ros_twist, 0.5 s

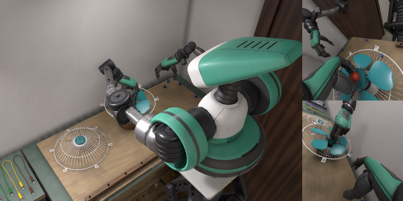R 526 -242 234, 0 1 -100, 77 64 1, 76, tips 15 1 124, 24 92 125, 6 92 125, -10 40 66, -21 39 60. L 544 -4 201, 0 0 -100, 42 91 0, 23, tips 16 -27 124, 24 -65 125, 5 -65 125, -10 -42 57, -21 -41 52. Base. Camera -349 637 1159, 56 -49 -67, -64 -77 4

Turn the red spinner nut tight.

right_twist: {linear: {x: 0.000, y: 0.000, z: 0.000}, angular: {x: 0.00, y: 0.00, z: 0.00}}
right_gripper: {position: 0.077}
right_thumb: {thumb_x: 0.000, thumb_y: 0.000, thumb_z: 0.000}
right_index: {index_x: 0.000, index_y: 0.000, index_z: 0.000}
right_middle: {middle_x: 0.000, middle_y: 0.000, middle_z: 0.000}
right_ring: {ring_x: 0.000, ring_y: 0.000, ring_z: 0.000}
right_little: {little_x: 0.000, little_y: 0.000, little_z: 0.000}
left_twist: {linear: {x: -0.001, y: 0.000, z: -0.001}, angular: {x: -0.01, y: 0.01, z: 0.40}}
left_gripper: {position: 0.027}
left_thumb: {thumb_x: -0.004, thumb_y: 0.078, thumb_z: 0.031}
left_index: {index_x: 0.007, index_y: -0.045, index_z: 0.014}
left_middle: {middle_x: 0.001, middle_y: -0.040, middle_z: 0.015}
left_ring: {ring_x: 0.000, ring_y: 0.000, ring_z: 0.000}
left_little: {little_x: 0.000, little_y: 0.000, little_z: 0.000}
cmd_vel: {linear: {x: 0.000, y: 0.000}, angular: {z: 0.000}}
